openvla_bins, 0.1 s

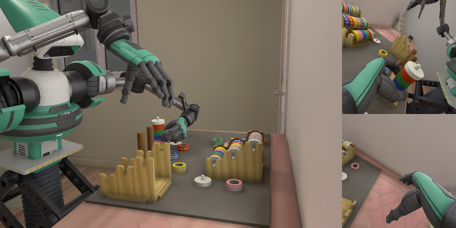R -55 -32 669, 4 98 20, 91 5 -41, 96, tips 15 -12 123, 21 106 124, 4 106 125, -13 107 122, -28 104 102. L -41 85 1207, -87 43 -22, -33 -19 93, 57, tips 15 -10 124, 24 -82 125, 6 -83 125, -10 -40 66, -22 -39 60. Base. Camera 1260, -4 -98 -20

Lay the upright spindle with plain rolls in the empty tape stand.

128 128 128 128 128 128 255 128 128 128 128 128 128 128 128 128 128 128 128 128 128 128 128 128 128 128 128 128 95 128 127 128 128 130 128 128 130 128 128 128 128 128 128 128 128 128 128
